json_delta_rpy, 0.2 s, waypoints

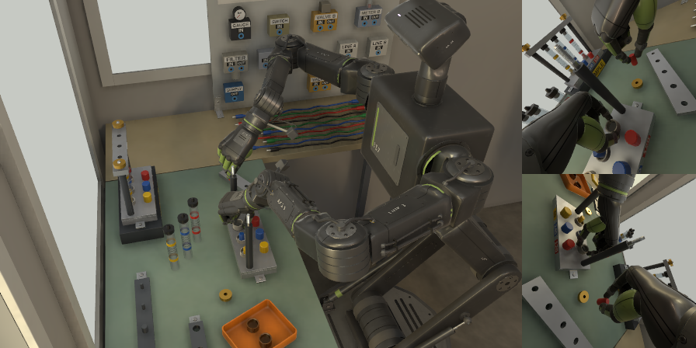R 452 -194 98, 27 -21 -94, 70 71 4, 3, tips 16 33 125, 16 57 126, 7 45 64, -10 42 57, -22 41 52. L 464 -54 42, -2 -8 -100, -77 64 -4, 11, tips 16 -29 124, 16 -65 125, 6 -45 63, -10 -43 56, -22 -42 51. Base. Camera 625 874 959, -18 -76 -63, -97 24 0

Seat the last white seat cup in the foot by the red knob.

{"right": {"position": {"x": 0.1, "y": 0.0, "z": 0.0}, "rotation": {"roll": -0.1, "pitch": 0.0, "yaw": 0.0}, "grip": 0.00, "thumb": {"thumb_x": 0.7, "thumb_y": 9.0, "thumb_z": -2.2}, "index": {"index_x": 1.5, "index_y": -9.6, "index_z": -3.0}, "ring": {"ring_x": -0.1, "ring_y": 0.2, "ring_z": -0.1}, "little": {"little_x": 0.4, "little_y": 0.0, "little_z": -0.1}}, "left": {"position": {"x": 0.8, "y": 0.0, "z": -1.2}, "grip": 0.00, "thumb": {"thumb_x": 1.9, "thumb_y": -17.0, "thumb_z": -5.0}, "index": {"index_x": 2.1, "index_y": 15.8, "index_z": -5.0}, "middle": {"middle_x": 0.0, "middle_y": 0.0, "middle_z": -0.1}, "ring": {"ring_x": -0.3, "ring_y": 0.5, "ring_z": 0.4}, "little": {"little_x": 0.7, "little_y": 0.9, "little_z": 0.9}}, "base": {"forward": 0.0, "left": 0.1, "turn_left": 0.0}}
